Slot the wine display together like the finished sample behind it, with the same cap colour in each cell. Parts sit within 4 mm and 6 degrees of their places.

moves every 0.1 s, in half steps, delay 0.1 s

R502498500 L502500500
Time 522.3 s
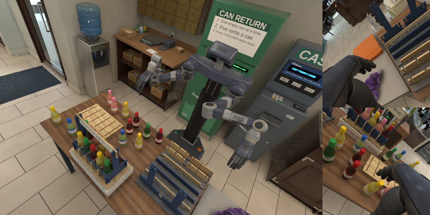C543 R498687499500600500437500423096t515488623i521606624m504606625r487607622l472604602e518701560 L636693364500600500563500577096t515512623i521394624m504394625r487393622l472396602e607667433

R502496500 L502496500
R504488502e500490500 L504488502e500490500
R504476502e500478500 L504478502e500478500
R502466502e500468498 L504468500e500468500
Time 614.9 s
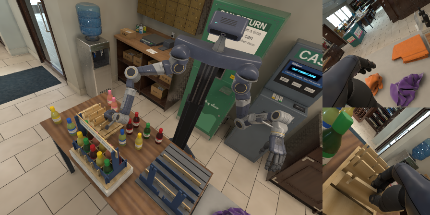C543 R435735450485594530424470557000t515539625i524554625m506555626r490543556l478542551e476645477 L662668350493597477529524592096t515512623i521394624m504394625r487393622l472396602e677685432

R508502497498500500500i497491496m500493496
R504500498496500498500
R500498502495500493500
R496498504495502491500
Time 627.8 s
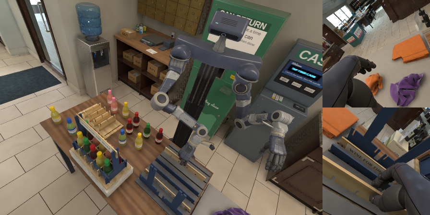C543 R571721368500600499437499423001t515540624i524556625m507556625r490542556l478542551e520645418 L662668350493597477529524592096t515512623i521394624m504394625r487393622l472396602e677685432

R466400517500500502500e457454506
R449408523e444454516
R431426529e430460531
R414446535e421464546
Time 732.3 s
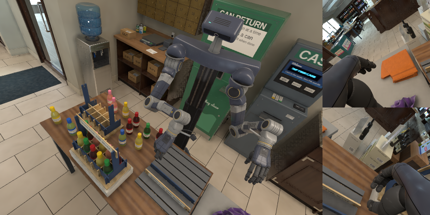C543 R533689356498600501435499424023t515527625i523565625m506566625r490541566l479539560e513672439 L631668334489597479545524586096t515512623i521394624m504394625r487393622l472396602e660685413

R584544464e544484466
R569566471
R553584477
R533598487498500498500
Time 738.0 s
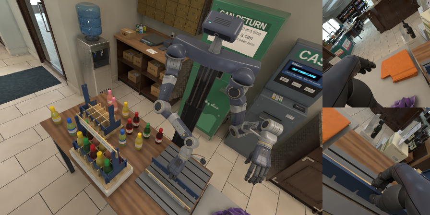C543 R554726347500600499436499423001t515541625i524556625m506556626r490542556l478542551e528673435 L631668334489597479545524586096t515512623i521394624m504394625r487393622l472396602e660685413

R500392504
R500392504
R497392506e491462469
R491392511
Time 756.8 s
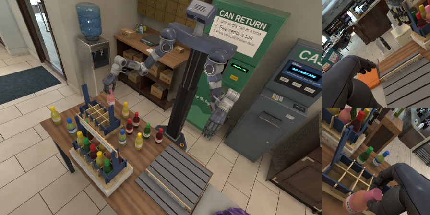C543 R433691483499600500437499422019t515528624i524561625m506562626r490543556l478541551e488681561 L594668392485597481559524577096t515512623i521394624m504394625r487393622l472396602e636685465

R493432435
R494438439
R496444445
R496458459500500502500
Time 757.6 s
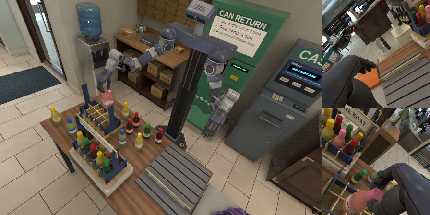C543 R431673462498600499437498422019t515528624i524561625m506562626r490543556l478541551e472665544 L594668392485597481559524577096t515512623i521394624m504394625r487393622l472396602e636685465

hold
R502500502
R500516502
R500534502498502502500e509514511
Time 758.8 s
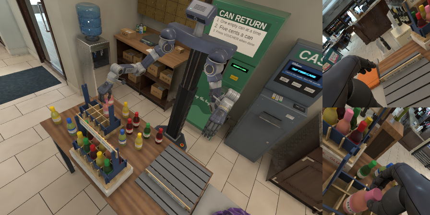C543 R430697462498600498436497423019t515528624i524561625m506562626r490543556l478541551e481675549 L594668392485597481559524577096t515512623i521394624m504394625r487393622l472396602e636685465

R502538502
R502548502
R502554502
R502556502e510508505
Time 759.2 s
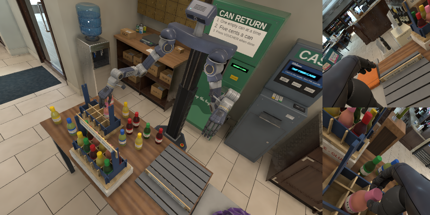C543 R430708462498600498436497423019t516528624i524561625m506562626r490543556l478541551e484678550 L594668392485597481559524577096t515512623i521394624m504394625r487393622l472396602e636685465

R502546502
R500532502
R502514502
R502502502
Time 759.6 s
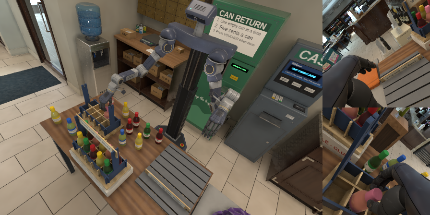C543 R430717462497600498436497423019t515528624i524561625m506562625r490543556l478541551e487680551 L594668392485597481559524577096t515512623i521394624m504394625r487393622l472396602e636685465

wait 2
Rt501516496i499492497m500492497
Rt500505499i500497499m500497499
Rt500499500i500501500m500501500
R502500502t500498500i500503500m500502500
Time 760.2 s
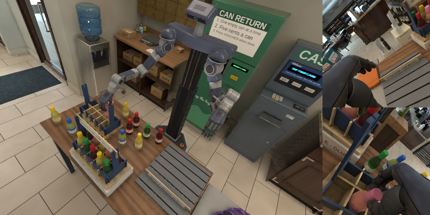C543 R430717462497600498436497423020t515527624i524561625m507562626r490543556l478541551e487680551 L594668392485597481559524577096t515512623i521394624m504394625r487393622l472396602e636685465

R502484502t500497500i499504500m500503500
R502462502t500496500i500504500m500504500
R504438504t500492500i500510500m500511499r500498504l500500503
R516426506t500495500m500509500r500499503l500499503
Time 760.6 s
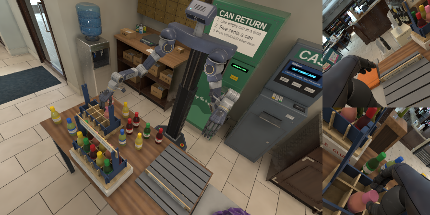C543 R430712462497600498436497423028t515523624i524566625m506566626r490543556l478541551e486679550 L594668392485597481559524577096t515512623i521394624m504394625r487393622l472396602e636685465

R549446513t500498500m500506500r500498507l501498506
R580476520502500498500r500499504l500499503
R596496526r500500504l500500503
R598500524r500500502l500500502e550530521
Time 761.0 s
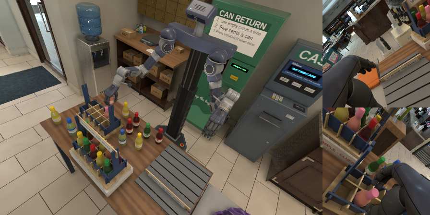C543 R443702465498600498436497423039t515520624i524574625m507574625r490541562l478540556e488681552 L594668392485597481559524577096t515512623i521394624m504394625r487393622l472396602e636685465

R599500516r500500502e547526517
R598500506
R589502477502498496500r500500502l500500501
R572502445r500499501
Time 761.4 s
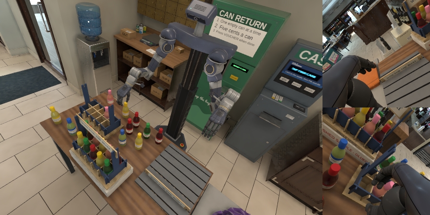C543 R464702467498600499436498423039t515520624i524574625m507574625r490541564l478540558e500688556 L594668392485597481559524577096t515512623i521394624m504394625r487393622l472396602e636685465

R550500421r500499501
R531504413r500499501
R520516420500500498500l501499501
R516530437
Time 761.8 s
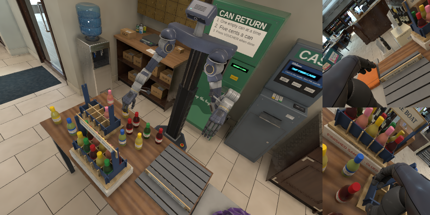C543 R474704450499600500437500423039t515520624i524574625m507574625r490540566l478540559e495684545 L594668392485597481559524577096t515512623i521394624m504394625r487393622l472396602e636685465

R509536467
R503534490
R502520502
R500506504
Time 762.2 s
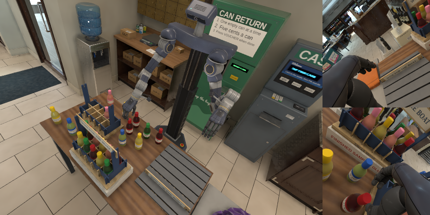C543 R476711442500600500437500423039t515520624i524574625m507574625r490540566l479539560e494682539 L594668392485597481559524577096t515512623i521394624m504394625r487393622l472396602e636685465

hold
R500500504500500498500
hold
hold
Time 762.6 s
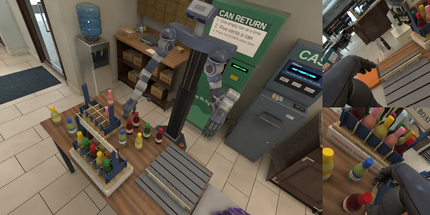C543 R476711443501600500437501423039t515520624i524574625m507574625r490540566l479539560e495682539 L594668392485597481559524577096t515512623i521394624m504394625r487393622l472396602e636685465

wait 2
R498512504500500502500e496498504
R496526504
R496534504
R500538502
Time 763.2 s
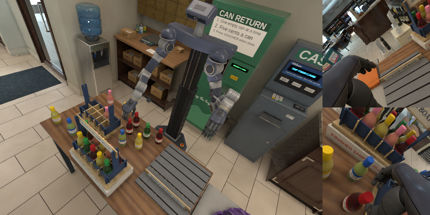C543 R475714443500600500437500423039t515520624i524574625m507574625r490540566l479539560e494682540 L594668392485597481559524577096t515512623i521394624m504394625r487393622l472396602e636685465

R502534502
R502526504
R502514504
hold
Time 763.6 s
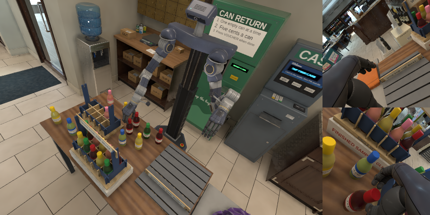C543 R476722443500600500437500423039t515520624i524574625m507574625r490540566l479539560e496684541 L594668392485597481559524577096t515512623i521394624m504394625r487393622l472396602e636685465

R500498502
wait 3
Rt500505500i500495500m500495500
hold
Ri500495500m500495500
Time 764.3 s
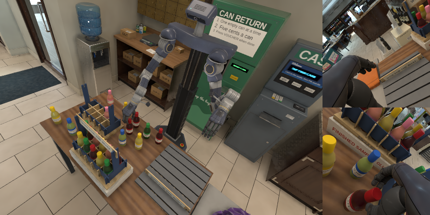C543 R476722443500600500437500423038t515520624i524573625m507573625r490540566l479539560e497684541 L594668392485597481559524577096t515512623i521394624m504394625r487393622l472396602e636685465

Rt500504500i500495500m500495500
Ri500495500m500495500
Rt500503500i500495500m500495500
Rt500504500i500495500m500494500
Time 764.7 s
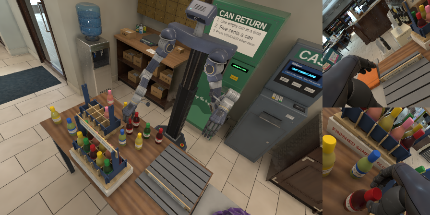C543 R476722443500600500437500423024t515526624i524565625m506566626r490540566l479539560e497684541 L594668392485597481559524577096t515512623i521394624m504394625r487393622l472396602e636685465

Rt500499500i500495500m500494500
Rt500501500i500499500m500499500
Rt500510498i499496499m500497498r500500498l500500499
R500496504t501520495i498494498m499495497r500500497l500500497
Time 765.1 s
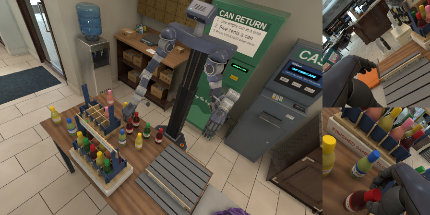C543 R475722443500600500437500423022t515524625i524562626m507562626r490540566l479539560e497684541 L594668392485597481559524577096t515512623i521394624m504394625r487393622l472396602e636685465

R500492504t502523492i498490496m499491495l501500497
R500478502t502521493m499490495r500500497
R500462502t502521493i498487496m500488495r500500497l501501497
R502450502
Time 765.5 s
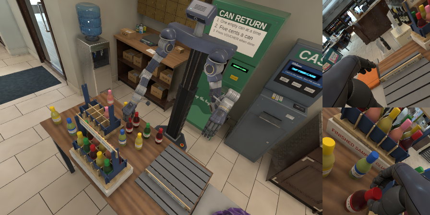C543 R475719443500600500437500423019t515529624i524563625m506562625r490540563l479539557e496684541 L594668392485597481559524577096t515512623i521394624m504394625r487393622l472396602e636685465

R502436502r500500497
R500438502r500500497l500500498
R500452502
R500470504r500501497l500500498
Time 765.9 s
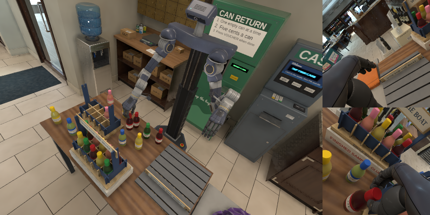C543 R475707443500600500437500423019t515528624i524562626m506562625r491540559l479540554e494682539 L594668392485597481559524577096t515512623i521394624m504394625r487393622l472396602e636685465

hold
R500496502
Rr499501499l500501499
hold
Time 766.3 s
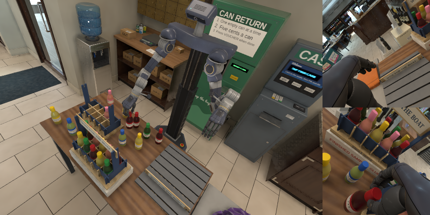C543 R475705443500600500437500423019t515528624i524562626m506562625r491541557l479540552e493681538 L594668392485597481559524577096t515512623i521394624m504394625r487393622l472396602e636685465

R500488504e490494499
R500472504r500502499l500501499e484490494
R500450504e483484486
R502430502e478476478
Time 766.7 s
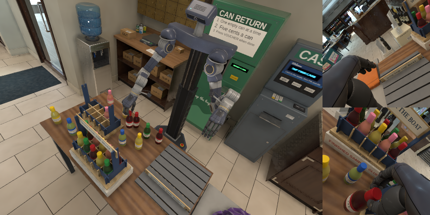C543 R475701443500600500437500423019t515528624i524562626m506562625r490542556l478541551e491680537 L594668392485597481559524577096t515512623i521394624m504394625r487393622l472396602e636685465

R497414506e473470473
R489408511e468466475
R474414519500500500500e468466483
R455426530e468470499
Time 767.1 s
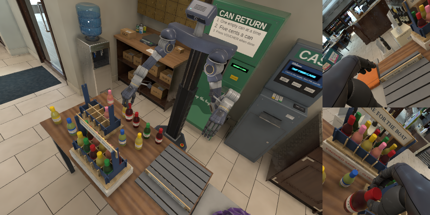C543 R474682444500600500437500423019t515528624i524562626m506562625r490543556l478542551e485674532 L594668392485597481559524577096t515512623i521394624m504394625r487393622l472396602e636685465

R435446542e470478515
R425466549e473488529
R420484552498500500500
R418492552
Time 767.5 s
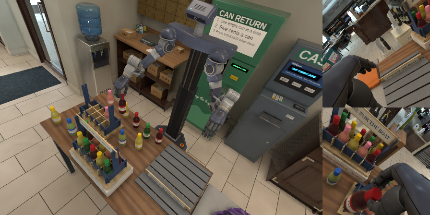C543 R459672453500600500437500423019t515528624i524562626m506562625r490543556l478542551e479669535 L594668392485597481559524577096t515512623i521394624m504394625r487393622l472396602e636685465

R421496540
R430498519
R448498497498502502500
R476498479
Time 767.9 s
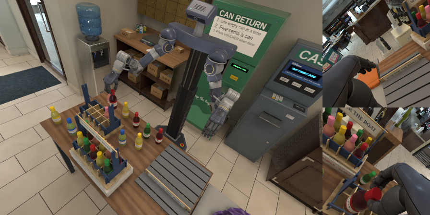C543 R442672459500600499437499423019t515528624i524562626m506562625r490543556l478542551e476668541 L594668393485597481559524577096t515512623i521394624m504394625r487393622l472396602e636685465

R494498479498500500500
R501496490
hold
hold
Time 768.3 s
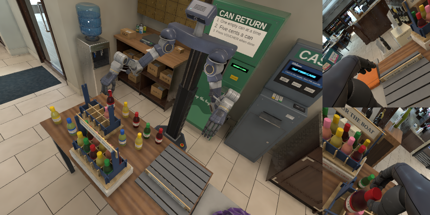C543 R440672455500600498436498423019t515528624i524562626m506562625r490543556l478542551e475666538 L594668392485597481559524577096t515512623i521394624m504394625r487393622l472396602e636685465

R502498504
hold
R502500502
R504516500
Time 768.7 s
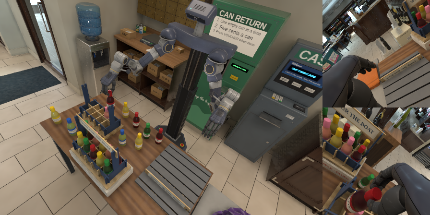C543 R440672455500600498436498423019t515528624i524562626m506562625r490543556l478542551e475666538 L594668392485597481559524577096t515512623i521394624m504394625r487393622l472396602e636685465

R504534498
R506554497
R506570497e522528516
R508570499e522526516
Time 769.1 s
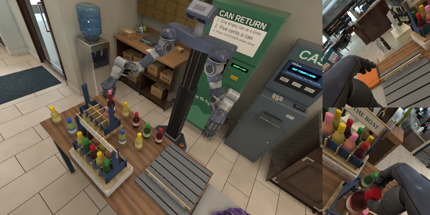C543 R441682454500600498436498423019t515528624i524562626m506562625r490543556l478542551e478670540 L594668392485597481559524577096t515512623i521394624m504394625r487393622l472396602e636685465

R506562499e521524512
R506550497
R506540499
R506534501
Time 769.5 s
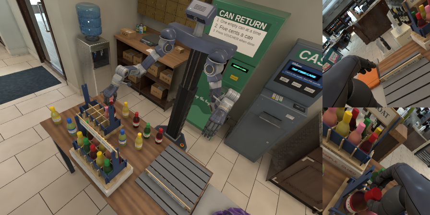C543 R442696453500600498436498423019t515528624i524562626m506562625r490543556l478542551e483675543 L594668392485597481559524577096t515512623i521394624m504394625r487393622l472396602e636685465

R502534502
R502540502
R502546502
R500554502
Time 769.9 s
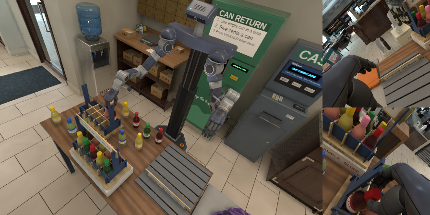C543 R443705453500600498436498423019t515528624i524562626m506562625r490543556l478542551e486678544 L594668392485597481559524577096t515512623i521394624m504394625r487393622l472396602e636685465

R500556502
R502546502
R502532502
R502514502
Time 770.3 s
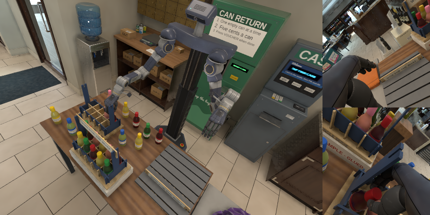C543 R442716453500600498436498423019t515528624i524562626m506562625r490543556l478542551e489681545 L594668392485597481559524577096t515512623i521394624m504394625r487393622l472396602e636685465

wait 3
R500502504t501511497i499494498m500495498
Rt501500500i500500501m500499500
Rt500499500i500502500m500502500
R502498502t500498500i500503500m500503500
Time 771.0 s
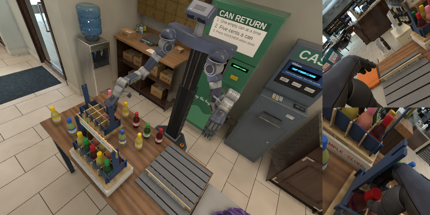C543 R442717453500600498436498423020t515527624i524563626m507562625r490543556l478542551e490681545 L594668392485597481559524577096t515512623i521394624m504394625r487393622l472396602e636685465

R502482502t500497500i500504499m500504500
R498458504t500492500i500509499m500509500r500499502l500499501
R489430511i500509500m500509500r500497503l500498505e474480499
R482412518t500496500i500506500r500498506l500499504e464474498
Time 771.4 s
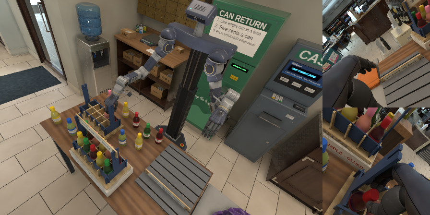C543 R442713453500600498436498423029t515524624i524568626m507568626r490543556l478541551e489681545 L594668392485597481559524577096t515512623i521394624m504394625r487393622l472396602e636685465

R486402515m500502500r500499504l501498504e463470492
R499398508l501499504
R529408511r500501504l501499504
R561428516l500501503
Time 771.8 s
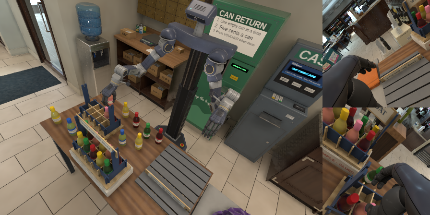C543 R440692456500600497436498423039t515519624i524574626m507574626r490540561l479539556e482675544 L594668392485597481559524577096t515512623i521394624m504394625r487393622l472396602e636685465

R585460517502500500500r500500502l500500502
R599488510r500500502l500500501
R603500493r500499501
R603500472502500498500e513502471
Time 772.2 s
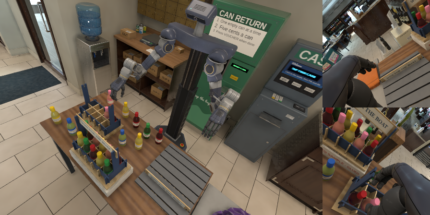C543 R454682458499600498436498423039t515520624i524574626m507574626r490541565l479539559e484677543 L594668392485597481559524577096t515512623i521394624m504394625r487393622l472396602e636685465

R601502460
R597502458
R599500458
R599502458500498500500
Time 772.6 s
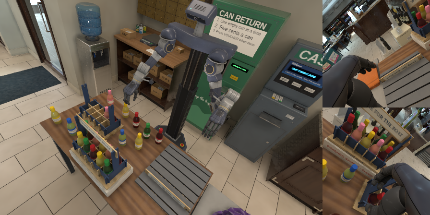C543 R476683452500600499436499423039t515520624i524574626m507574626r490540566l479539560e488677535 L594668392485597481559524577096t515512623i521394624m504394625r487393622l472396602e636685465

R595516459
R588534463e524496462
R576556470
R559574476500500500500
